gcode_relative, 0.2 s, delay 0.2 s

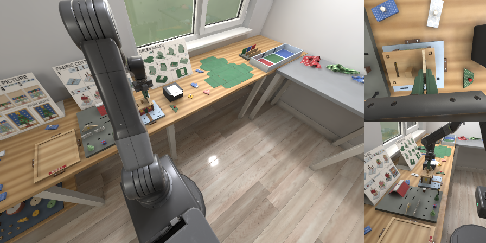R 565 -194 125, 0 1 -100, 0 -100 -1, 4. Base. Camera -106 -41 706, 51 -33 -80, -54 -84 0

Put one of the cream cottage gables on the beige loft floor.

G91 G1 X0.3 Y0.5 Z-4.2 A0.0 B0.0 C0.0 S0.0
